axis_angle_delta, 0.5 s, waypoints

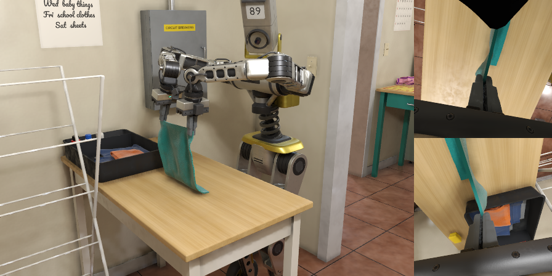R 478 -111 270, 3 -32 -95, 100 0 3, 2. L 477 85 253, 2 -10 -99, -100 0 -2, 3. Base. Camera 1257 1225 631, -57 -77 -28, -80 60 -1

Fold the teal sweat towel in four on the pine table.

right position: 3.6 0.0 -3.7; rotation: -0.39 -0.92 -0.09 2.7; gripper: 0.0
left position: 3.5 0.1 -3.6; rotation: -0.11 -0.99 0.13 2.8; gripper: 0.0
base: 0.0 0.0 0.0
